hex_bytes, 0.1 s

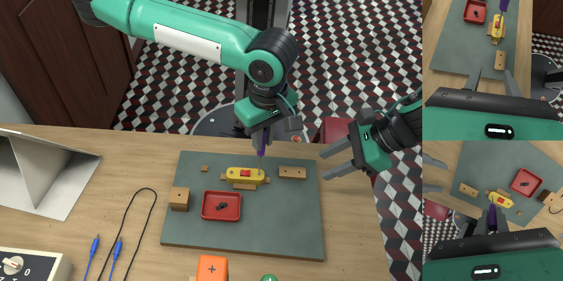R 81 536 444, 1 100 0, -86 1 -51, 16. L 222 599 427, -66 75 8, 12 0 99, 46. Camera 700, -3 77 64, 100 4 0

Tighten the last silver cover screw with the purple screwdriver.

7FB80980480580652AFF580080080080080080093D
